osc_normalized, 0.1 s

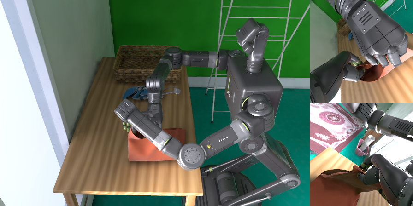R 436 142 218, 0 8 -100, 0 100 8, 4, tips 16 40 123, 21 59 126, 4 59 125, -13 54 122, -28 55 110. L 545 143 218, 0 7 -100, 0 100 7, 0, tips 17 -46 121, 20 -61 126, 4 -58 124, -13 -54 122, -28 -56 109. Base. Camera 435 1017 1080, 1 -78 -62, -100 -2 0

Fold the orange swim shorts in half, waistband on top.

[0.000, -0.055, -0.024, 0.016, 0.000, -0.001, 1.00, 0.000, 0.000, 0.000, 0.000, 0.000, 0.000, 0.000, 0.000, 0.000, 0.000, 0.000, 0.000, 0.000, 0.000, 0.000, 0.001, -0.055, -0.023, 0.018, 0.004, 0.000, 1.00, 0.000, 0.000, 0.000, 0.000, 0.000, 0.000, 0.000, 0.000, 0.000, 0.000, 0.000, 0.000, 0.000, 0.000, 0.000, 0.000, 0.000, 0.000]
